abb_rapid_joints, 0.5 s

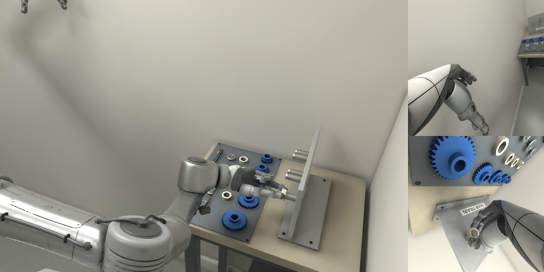R joints 65 65 -89 101 -2 -67 -1, 766 -407 117, 60 -80 0, 70 51 -50, 22, tips 15 31 134, 26 69 135, 7 69 135, -11 46 60. L joints 34 99 29 127 110 -105 51, 396 404 450, 0 0 -100, -100 0 0, 104, tips 9 10 133, 25 -112 135, 6 -113 135, -11 -113 131. Torso joints 680. Base. Camera 280 -862 758, 40 71 -58, 87 -49 0
T_ROB_R: MoveAbsJ [64.8,64.8,-89.3,101.0,-1.9,-66.7,-1.0], vmax, fine, tool0;
T_ROB_R: g_MoveTo 21.7;
T_ROB_R: Set_thumb [15.4,31.4,133.8];
T_ROB_R: Set_index [25.7,69.1,135.4];
T_ROB_R: Set_middle [6.6,69.3,135.0];
T_ROB_R: Set_ring [-11.0,46.2,60.2];
T_ROB_L: MoveAbsJ [33.7,99.3,28.9,127.5,110.0,-105.3,51.4], vmax, fine, tool0;
T_ROB_L: g_MoveTo 103.7;
T_ROB_L: Set_thumb [8.8,10.0,133.1];
T_ROB_L: Set_index [24.9,-112.4,134.9];
T_ROB_L: Set_middle [6.5,-112.6,135.3];
T_ROB_L: Set_ring [-11.4,-113.3,131.3];
Set_torso [679.6];
Set_base [0.0,0.0,0.0];

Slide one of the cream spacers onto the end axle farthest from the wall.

T_ROB_R: MoveAbsJ [64.5,65.3,-88.7,96.6,-2.0,-61.7,-1.3], vmax, fine, tool0;
T_ROB_R: g_MoveTo 6.5;
T_ROB_R: Set_thumb [16.4,46.3,129.8];
T_ROB_R: Set_index [24.1,61.0,133.2];
T_ROB_R: Set_middle [6.5,62.8,132.4];
T_ROB_R: Set_ring [-11.0,45.7,60.4];
T_ROB_L: Set_thumb [8.8,9.9,133.1];
